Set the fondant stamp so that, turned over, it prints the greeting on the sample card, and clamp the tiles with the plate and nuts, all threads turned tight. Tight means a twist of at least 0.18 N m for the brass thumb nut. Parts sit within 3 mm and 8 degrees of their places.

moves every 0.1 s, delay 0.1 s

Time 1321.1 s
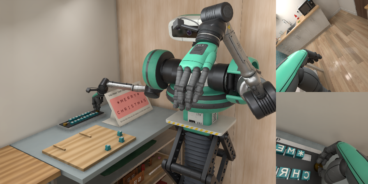C517 R422669719500600501452499587007t509537622i524556623m507561625r490540560l479540555e515623666 L528557429499600500560501580096t515512623i521394624m504394625r487393622l472396602e591575468

R499506498499531499500
R499506498500522499500r500501498l500501498
R500506498
hold
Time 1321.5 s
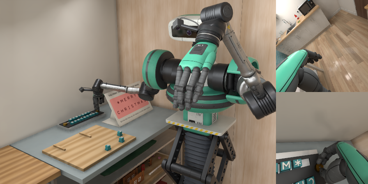C517 R421669719500600501484499599005t505538621i524555623m507562625r490541557l479541552e506625664 L528557429499600500560501580096t515512623i521394624m504394625r487393622l472396602e591575468

Rr500501499l500501499
hold
Rt511518493i498495498m498486494
Rt510507498i499502500m499493497r500500503l501498502
Rt507492502i500510502m499503500r500499504l501498506
Rt506487503i501513502m500506501r500498508l501498507
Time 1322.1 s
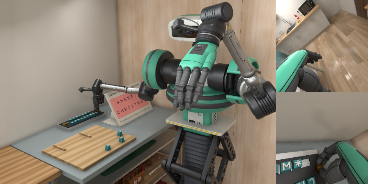C517 R421670719500600501484499599006t507538621i523557623m506563624r490542558l479541552e506625664 L528557429499600500560501580096t515512623i521394624m504394625r487393622l472396602e591575468

Rt507485503i500513502m500507501l500499505
Rt509482504r500500504l500499503
Rt510480504i500502500m500502500r500500502
Rt510479504i500499500
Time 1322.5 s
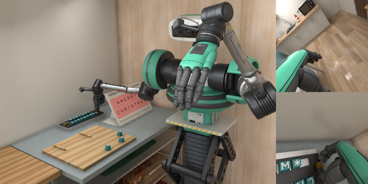C517 R422670719500600500485500599025t513530623i523571625m506570625r490540565l479539559e506625664 L529557429499600500560501580096t515512623i521394624m504394625r487393622l472396602e591575468

R499501500t503493501m500499500
R500499499
R500498498t503495501
hold
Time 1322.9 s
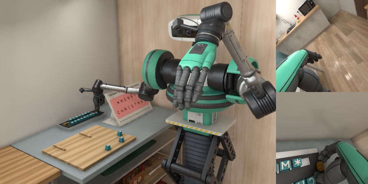C517 R422671719500600500485500599031t516523624i524569625m506569625r491540566l479539559e506625664 L528557429499600500560501580096t515512623i521394624m504394625r487393622l472396602e591575468

Rt502496501
hold
Rt501496501
hold
Rt501496501e501493506
R499499499e504484513
Rt501496501e504479516
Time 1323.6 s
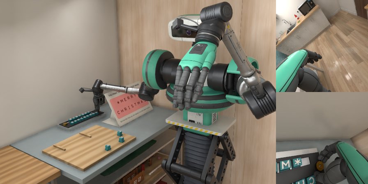C517 R422671719500600500485500599030t516524625i524569625m506569625r491540566l479539559e507624664 L528557429499600500560501580096t515512623i521394624m504394625r487393622l472396602e591575468

R499499500t501497501e503477516
Re502481512
hold
R500499499t502498500
